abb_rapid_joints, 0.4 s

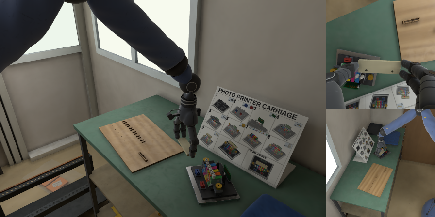R joints 27 137 -92 95 -31 37 79, 1 -1015 140, 2 1 -100, 99 -17 2, 106, tips 0 -68 176, 15 61 178, -15 61 178. Torso joints 626. Base. Camera -692 -567 736, 79 -39 -47, -45 -89 -1
MoveAbsJ [26.7,136.7,-91.8,95.1,-31.1,36.7,78.5], vmax, fine, tool0;
g_MoveTo 106.3;
Set_thumb [0.0,-67.8,176.1];
Set_index [15.2,60.9,177.9];
Set_middle [-15.2,61.2,177.9];
Set_torso [626.2];
Set_base [0.0,0.0,0.0];

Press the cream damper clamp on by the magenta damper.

MoveAbsJ [30.6,134.2,-100.2,84.5,-30.6,41.9,76.8], vmax, fine, tool0;
g_MoveTo 91.2;
Set_thumb [0.0,-58.8,177.1];
Set_index [15.2,53.9,177.9];
Set_middle [-15.2,55.2,177.9];
